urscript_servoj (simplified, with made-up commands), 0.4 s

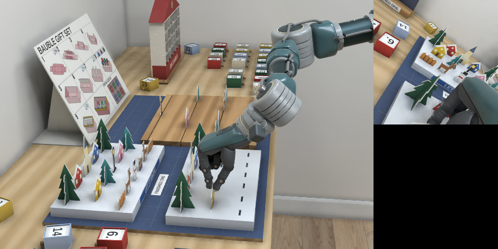R joints 80 -7 -93 77 37 -90 97, 568 207 81, 12 0 -99, 98 -18 12, 0, tips 16 37 125, 17 51 125, 6 45 63, -10 43 56, -22 42 51. Torso joints 669. Base. Camera 498 1237 654, 11 -91 -39, -99 -11 -2
servoj([1.3967, -0.1195, -1.6286, 1.3514, 0.6474, -1.5650, 1.6959])
rq_move(255)
set_thumb([0.016, 0.037, 0.125])
set_index([0.017, 0.051, 0.125])
set_middle([0.006, 0.045, 0.063])
set_ring([-0.010, 0.043, 0.056])
set_little([-0.022, 0.042, 0.051])
set_torso([0.669])
set_base([0.000, 0.000, 0.0000])

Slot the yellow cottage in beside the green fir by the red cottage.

servoj([1.3965, -0.1192, -1.6292, 1.3530, 0.6475, -1.5665, 1.6968])
rq_move(248)
set_thumb([0.015, 0.031, 0.124])
set_index([0.015, 0.060, 0.126])
set_middle([0.006, 0.045, 0.065])
set_ring([-0.011, 0.043, 0.057])
set_little([-0.022, 0.041, 0.052])
